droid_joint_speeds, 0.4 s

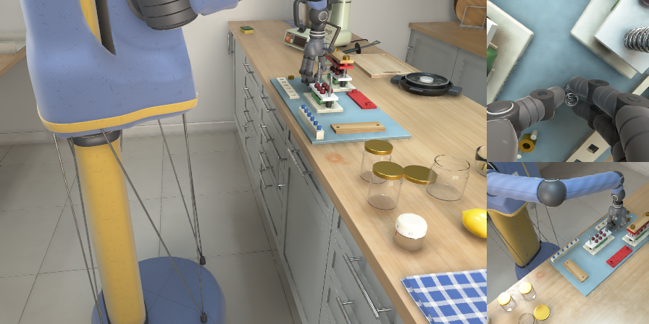R joints 103 5 -116 89 -65 13 -21, 766 125 975, 0 0 -100, -96 -27 0, 5, tips 0 -15 177, 15 11 178, -15 16 178. Torso joints 777. Base. Camera -206 -1273 1518, 37 79 -48, 91 -42 0

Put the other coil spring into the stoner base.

[0.02, 0.01, 0.01, 0.01, -0.02, 0.02, 0.00, 1.00, 0.000, 0.004, -0.002, 0.000, -0.007, -0.003, 0.000, -0.008, -0.003, 0.000, 0.000, 0.000, 0.000]
